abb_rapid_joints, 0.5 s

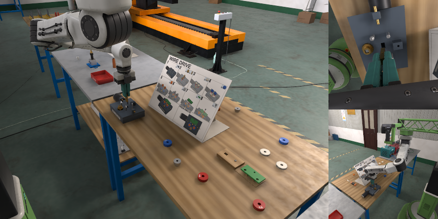R joints -114 79 113 101 -74 -70 97, 521 362 118, 0 1 -100, 100 2 0, 8. Torso joints 598. Base. Camera 94 -662 695, 46 72 -52, 84 -54 0
MoveAbsJ [-113.9,79.4,113.1,100.7,-73.9,-69.6,97.1], vmax, fine, tool0;
g_MoveTo 8.0;
Set_torso [597.8];
Set_base [0.0,0.0,0.0];

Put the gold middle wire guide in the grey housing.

MoveAbsJ [-113.2,76.3,115.1,97.1,-72.0,-67.9,98.5], vmax, fine, tool0;
g_MoveTo 0.0;
